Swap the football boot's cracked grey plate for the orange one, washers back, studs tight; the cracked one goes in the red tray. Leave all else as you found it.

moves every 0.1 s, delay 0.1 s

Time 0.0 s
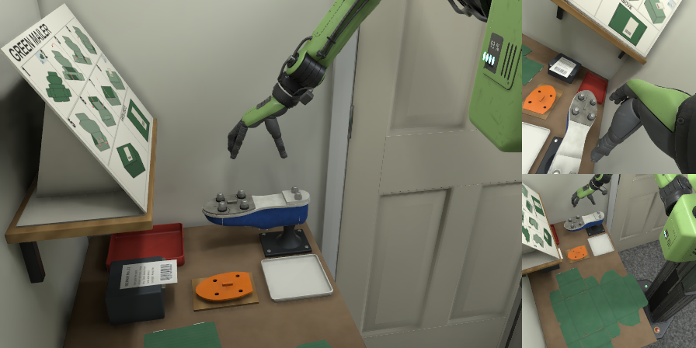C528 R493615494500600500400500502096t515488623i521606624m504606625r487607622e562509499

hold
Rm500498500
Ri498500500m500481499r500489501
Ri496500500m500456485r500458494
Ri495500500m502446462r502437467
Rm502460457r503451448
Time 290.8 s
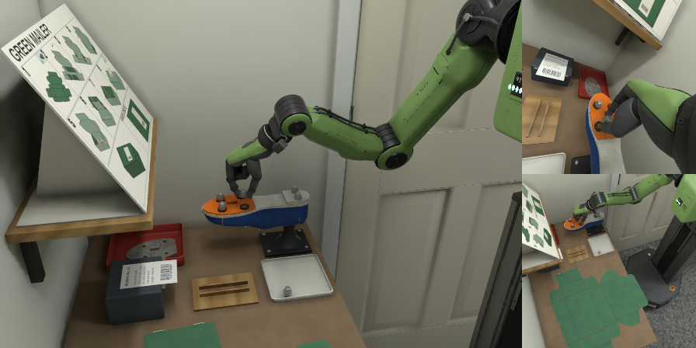C528 R485632478498600501404498530005t515533624i516560625m507545562r489543556e571613499

R502506500502492506500
R502507499501495504500
R501508499
R500507499500499500500
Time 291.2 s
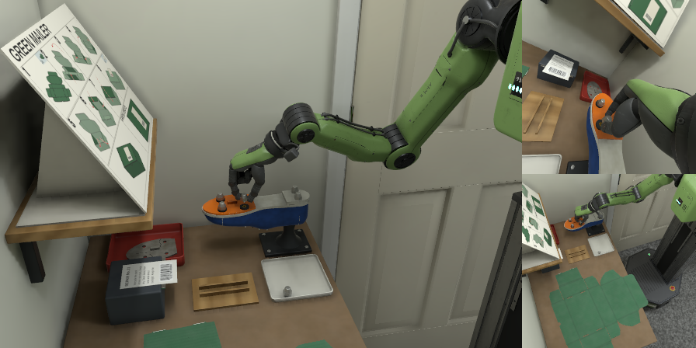C528 R485635478491600503403490520005t515533624i516560625m507545562r489543556e576614502

R500505499
R500504500
R500503500
R500502500
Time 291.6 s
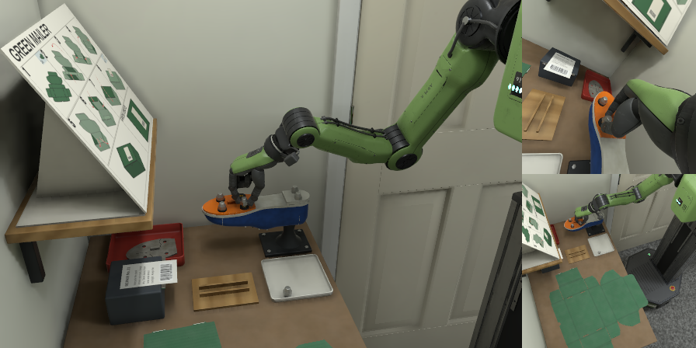C528 R485637478491600503402491520005t515533624i516560625m507545562r489543556e577614502

R500502500500499500500
hold
hold
R500500500
hold
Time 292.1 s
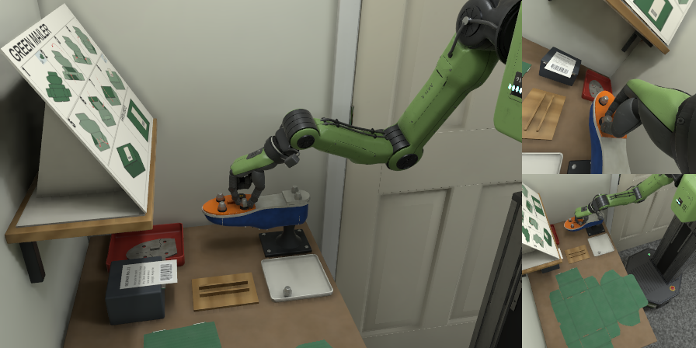C528 R485638478491600503402490519006t515532624i516560626m507545562r489543556e578615502

hold
Rt501506498i501494498
Rt500499500i500499500
Rt500499500i500501500
Rt500498500i500503500
Rt500497500i499504500
Rt500497500
Ri499503500m500500502r500499502
Ri500501500m500497504r501498506
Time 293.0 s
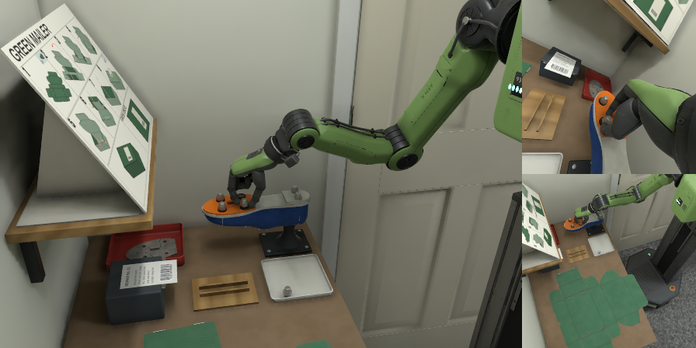C528 R485638478491600503402490519011t515529624i515564626m507545562r489543556e578615502

Rm500499505r501497507
Rm499499508r500498506
R498498496498503497500r500500504
R495496489495508493500m500500505r500500503
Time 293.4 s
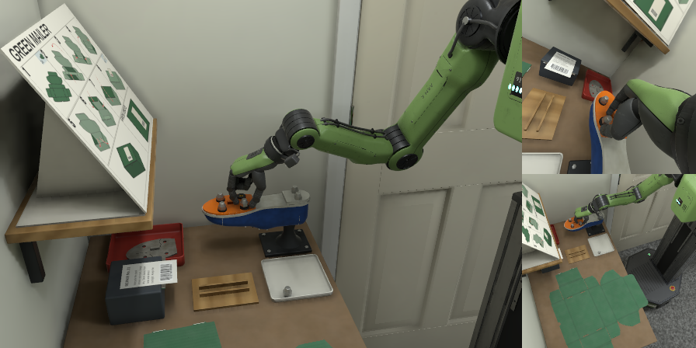C528 R485638478491600503402490519012t515528624i515566626m507543568r490540563e578615502

R499495486494509492500
R510497489496504496500m500500502
R516499503500502499500
R512500521504503499500
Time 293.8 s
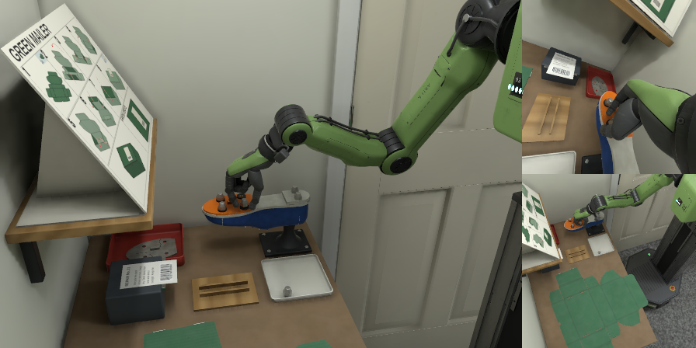C528 R486637473499600497404500528011t515528624i515566626m507543573r490540566e574615497

R497500528506504498500
R481503526505504497500
R475502506500501499500i499496499
R484500481497497501500i500499499
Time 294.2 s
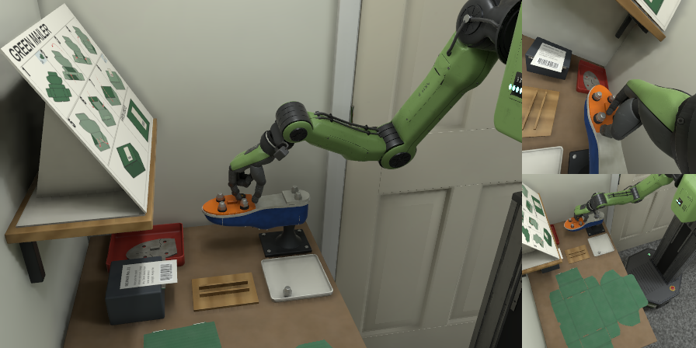C528 R485637482501600503406500533012t515528624i515566626m506543574r490540566e572613501

R502500471495496502500i500501500
R520500476496497502500t511503500
R524501496499499501500t509505500
R516500519504503499500t502501500
